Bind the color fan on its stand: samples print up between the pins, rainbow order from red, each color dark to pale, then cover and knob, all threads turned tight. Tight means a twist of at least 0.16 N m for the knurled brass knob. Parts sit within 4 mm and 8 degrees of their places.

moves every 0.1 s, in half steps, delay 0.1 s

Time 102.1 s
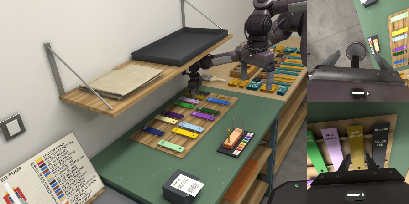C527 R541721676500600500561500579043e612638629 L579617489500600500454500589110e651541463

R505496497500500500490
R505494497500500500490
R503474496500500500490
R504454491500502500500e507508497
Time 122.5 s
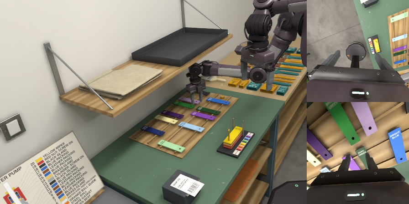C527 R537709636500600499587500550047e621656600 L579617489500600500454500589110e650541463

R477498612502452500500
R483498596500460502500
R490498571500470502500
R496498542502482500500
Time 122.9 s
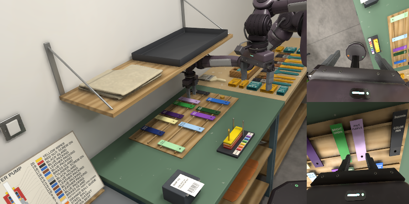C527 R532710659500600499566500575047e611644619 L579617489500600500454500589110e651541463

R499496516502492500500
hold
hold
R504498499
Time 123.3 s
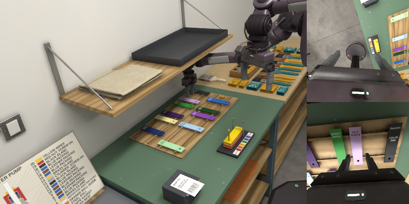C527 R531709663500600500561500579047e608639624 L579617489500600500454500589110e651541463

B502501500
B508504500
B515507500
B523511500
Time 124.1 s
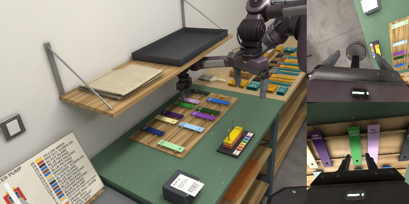C527 R520710648500600500561500579047e599639611 L568617474500600500454500589110e641542451

B546522500
B547523500
B546523500
B544521500
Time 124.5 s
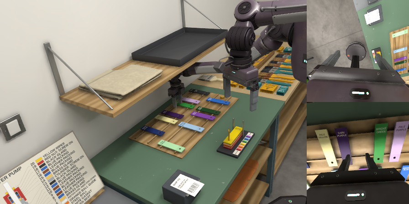C527 R507710630500600500561500579047e586639593 L554617456500600500454500589110e628541433

B541519500
B536517500
B530515500
B524512500
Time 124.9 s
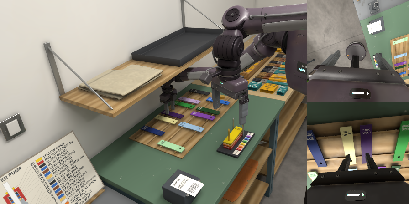C527 R495710615500600500561500579047e573639577 L542617440500600500454500589110e616541416

B516508500
B508504500
hold
hold
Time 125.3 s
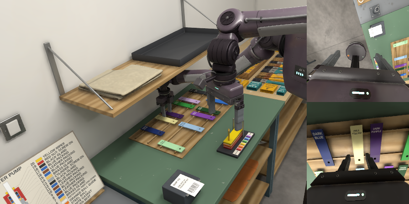C527 R491710609500600500561500579047e568639570 L538617434500600500454500589110e611541409

hold
hold
hold
hold
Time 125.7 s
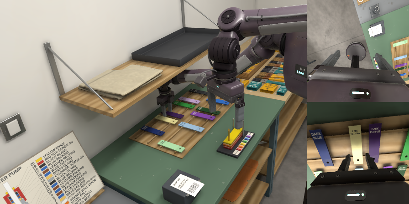C527 R492710610500600500561500579047e568639570 L539617436500600500454500589110e611541410

hold
hold
hold
R502520502
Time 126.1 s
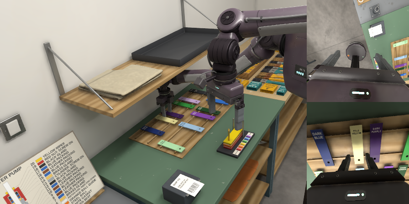C527 R491710609500600500561500579047e568639570 L539617435500600500454500589110e611541409

R501544504
R502548502
R502540500
R504520501
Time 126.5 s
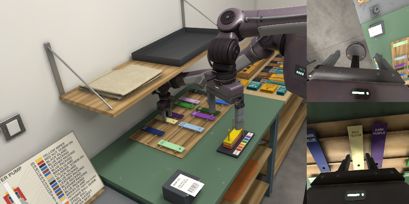C527 R491719610500600500561500579047e566636571 L539617435500600500454500589110e611541410

hold
R507496497
hold
hold
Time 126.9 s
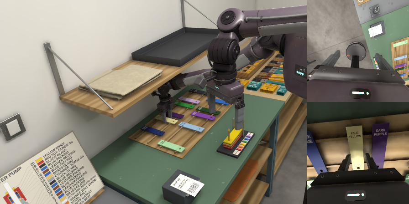C527 R491721611500600500561500579047e565635572 L539617435500600500454500589110e611541409

hold
R505496495
L504500499
R507494495
hold
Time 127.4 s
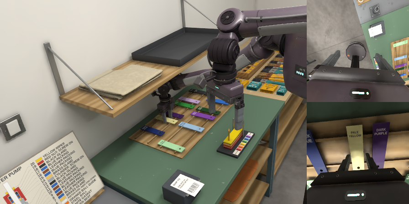C527 R491721610500600500561500579047e566636572 L539617435500600500454500589110e611541410

hold
hold
R504496499500500500460
R504496499500500500460
R504496499500500502460
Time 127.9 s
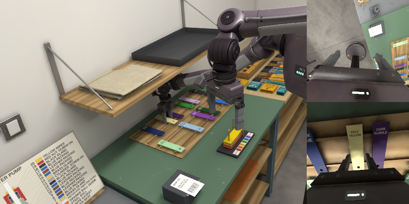C527 R491721610500600500561500579047e566636572 L539617435500600500454500589110e611541409

hold
R505496497500500500500
R505496497500500500460
hold
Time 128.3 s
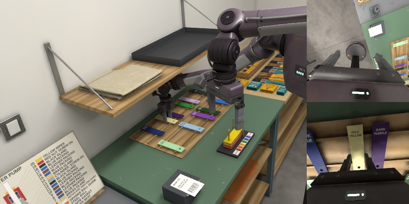C527 R491721610500600500561500579039e566636572 L539617435500600500454500589110e611541409

hold
R505484495
R505462495500502500500
R507454485500508500500
R513464466500516500500
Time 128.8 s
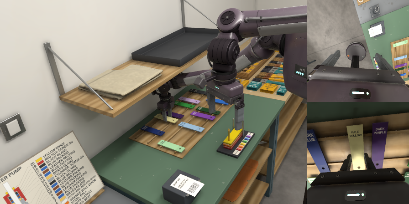C527 R491717610500600500562500579039e567638571 L538617435500600500454500589110e611541409

R520480441500530500500
R527488416498546500500
R534492401498554500500
R536494395500558500500
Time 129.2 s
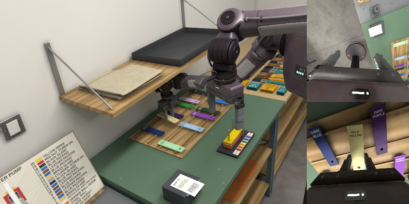C527 R495712598499600500578500563039e574649561 L539617435500600500454500589110e611541409

R536494393500560500500
R534494393500560500500
R534496395498560500500
R536496395498560500500
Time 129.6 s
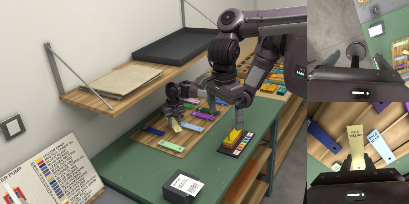C527 R502711575499600500598501522039e586659544 L539617435500600500454500589110e610541410

R536494395500560500500
R534494395500558500500
R533496397498558500500
R533496398498558500500
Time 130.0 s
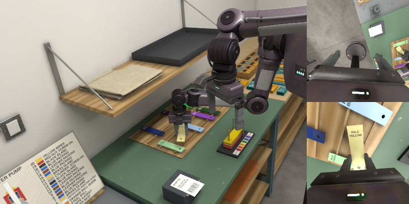C527 R509710552499600500597501476039e599663536 L539617435500600500454500589110e610542410

R530494412500550500500
R524496433500538500500
R514498460500524500500e506500493
R507498483e498500491
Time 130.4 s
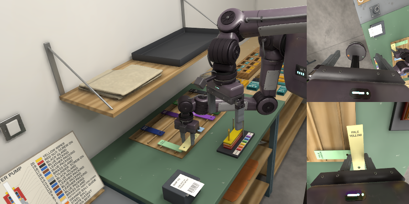C527 R515709533499600500582501442039e606664535 L539617435500600500454500589110e610542410

R503498496498502500500e495500495
R502498500
hold
hold
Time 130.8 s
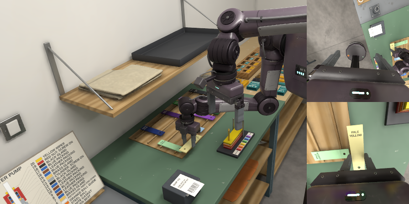C527 R515710531500600499579500439039e606664534 L539617435500600500454500589110e610542410

hold
hold
R502498502
hold
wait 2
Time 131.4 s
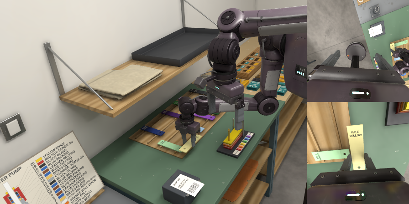C527 R515709531500600500579500439039e606664534 L539617435500600500454500589110e610542410

R502498498 B497499500
B490495500
B479489500
B468484500
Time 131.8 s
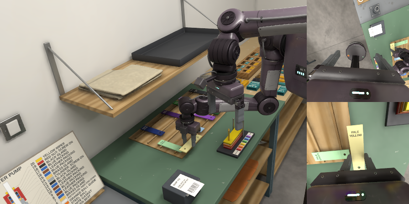C527 R516710532500600500579500439039e607664535 L539617436501600500454500589110e612542411

B458480500
R507498507 B451476500
B446473501
B444472501
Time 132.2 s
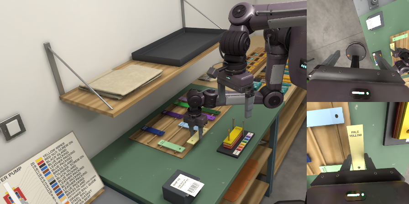C527 R528709548500600500579500439039e619664551 L552617452500600500454500589110e623541427

B445472500
B447473500
B451476500
B457479500
